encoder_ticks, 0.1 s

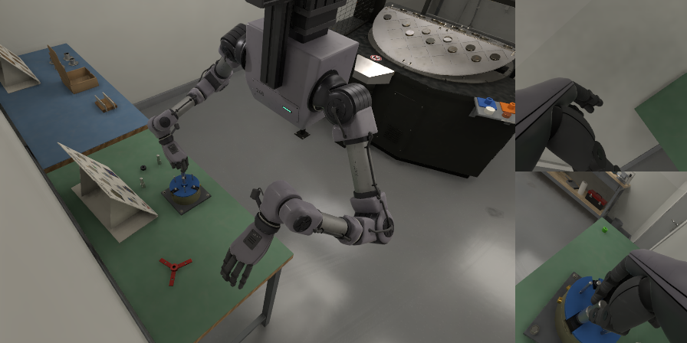R joints -20 40 102 77 -79 -92, 250 -364 139, -2 2 -100, -5 100 2, 5, tips 15 36 125, 21 56 126, 5 56 125, -12 42 56, -28 39 51. L joints 9 40 126 -145 92 -157, 440 269 409, 0 0 -100, -100 0 0, 96, tips 15 12 123, 26 -105 124, 5 -106 125, -16 -106 122, -40 -102 103. Torso joints 737. Base. Camera 722 572 1193, -49 -48 -72, -74 68 5
1815,2503,3212,2920,1147,998,5,15,36,125,21,56,126,5,56,125,-12,42,56,-28,39,51,2154,2508,3487,401,3090,259,96,15,12,123,26,-105,124,5,-106,125,-16,-106,122,-40,-102,103,737,0,0,2048

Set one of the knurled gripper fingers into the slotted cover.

1681,2557,3281,2922,1461,1265,0,16,50,120,20,47,123,5,49,122,-11,41,57,-27,39,51,2155,2509,3488,400,3091,259,96,15,12,123,26,-105,124,5,-106,125,-16,-106,122,-40,-102,103,737,0,0,2048
